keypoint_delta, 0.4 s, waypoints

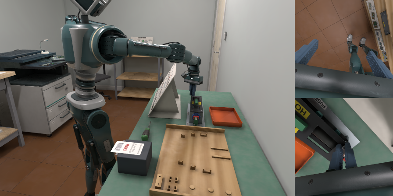R 286 437 1234, 0 100 0, -73 0 68, 7. L -271 262 1627, 0 100 0, 62 0 -78, 110. Base. Camera 532, 0 35 94, 100 1 0

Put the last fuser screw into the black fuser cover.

R500504500495500505505500495 L500500500 B500500500
